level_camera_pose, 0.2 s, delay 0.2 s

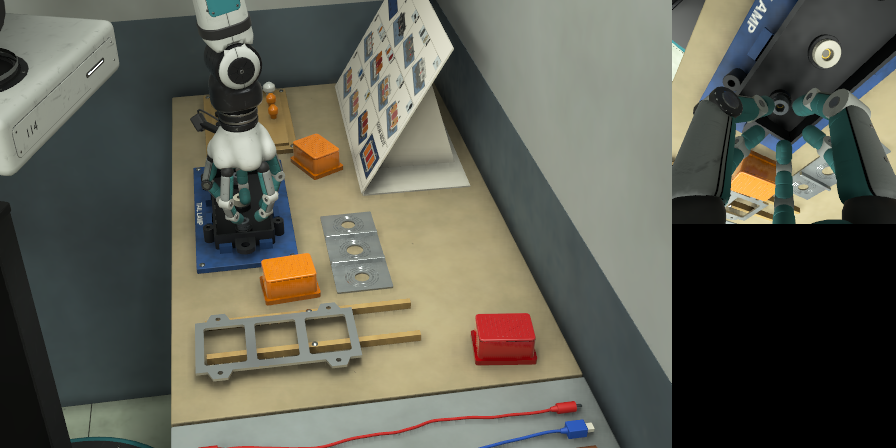R -165 835 1275, 0 100 0, 99 0 -12, 41, tips 0 -29 147, 26 -9 146, 17 23 147, -16 23 147, -27 -9 147. Base. Camera 901, -2 57 82, 100 3 0
R459709569500600500599500488041t500500500i500500500m500500500r500500500l500500500 B500500500

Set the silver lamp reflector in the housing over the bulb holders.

R473707566499600500600501495076t500482500i518494500m511515500r489516500l483494500
